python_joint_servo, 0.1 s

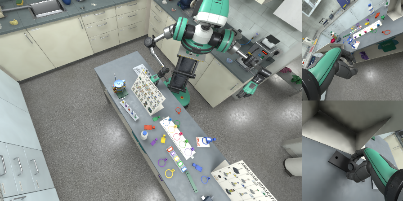R joints 21 55 -47 116 14 -94 103, 408 -298 15, 0 0 -100, 57 -82 0, 41, tips 15 18 124, 24 74 125, 6 74 125, -10 40 60, -21 40 54. L joints 30 71 -1 103 83 -84 -8, 467 402 322, 0 0 -100, -92 39 0, 18, tips 15 -31 124, 23 -64 125, 6 -63 125, -10 -40 66, -22 -39 59. Torso joints 337. Base. Camera 1215 -227 1214, -46 -3 -88, -27 96 10
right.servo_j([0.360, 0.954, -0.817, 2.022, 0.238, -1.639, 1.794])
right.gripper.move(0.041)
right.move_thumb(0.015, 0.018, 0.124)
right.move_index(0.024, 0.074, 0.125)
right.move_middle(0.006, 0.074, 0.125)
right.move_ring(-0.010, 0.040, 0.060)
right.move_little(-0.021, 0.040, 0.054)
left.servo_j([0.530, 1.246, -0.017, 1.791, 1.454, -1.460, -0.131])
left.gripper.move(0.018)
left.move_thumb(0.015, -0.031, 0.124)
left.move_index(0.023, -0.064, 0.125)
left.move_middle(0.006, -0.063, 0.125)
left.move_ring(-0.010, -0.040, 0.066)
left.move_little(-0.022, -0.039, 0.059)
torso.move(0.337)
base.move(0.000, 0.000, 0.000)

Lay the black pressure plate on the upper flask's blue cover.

right.servo_j([0.366, 0.960, -0.809, 2.041, 0.249, -1.659, 1.786])
right.gripper.move(0.027)
right.move_thumb(0.017, 0.043, 0.118)
right.move_index(0.023, 0.061, 0.122)
right.move_middle(0.006, 0.062, 0.121)
right.move_ring(-0.010, 0.041, 0.057)
right.move_little(-0.021, 0.040, 0.053)
left.servo_j([0.529, 1.246, -0.016, 1.791, 1.455, -1.460, -0.131])
left.move_thumb(0.015, -0.030, 0.124)
left.move_index(0.024, -0.064, 0.125)
left.move_little(-0.021, -0.039, 0.059)
